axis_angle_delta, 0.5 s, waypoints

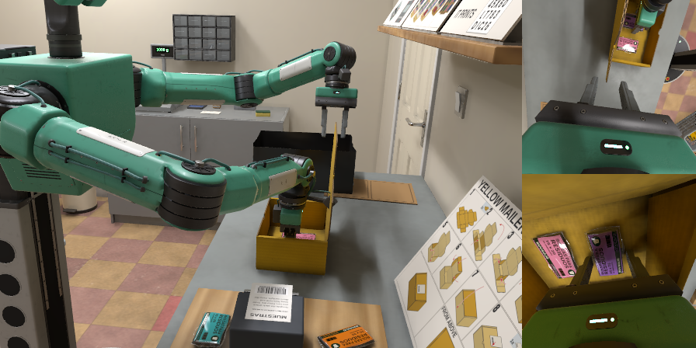R 600 -4 17, 0 1 -100, 1 -100 -1, 64. L 687 224 265, 0 -31 -95, -100 -1 1, 41. Base. Camera 672 -1046 565, -13 94 -32, 99 15 2

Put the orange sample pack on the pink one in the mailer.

right position: 0.0 0.0 9.0; rotation: 0.37 -0.87 -0.33 0.1; gripper: 6.7
left position: 0.0 -0.1 0.0; rotation: 0.50 0.28 0.82 0.6; gripper: 4.0
base: 0.0 0.0 0.0
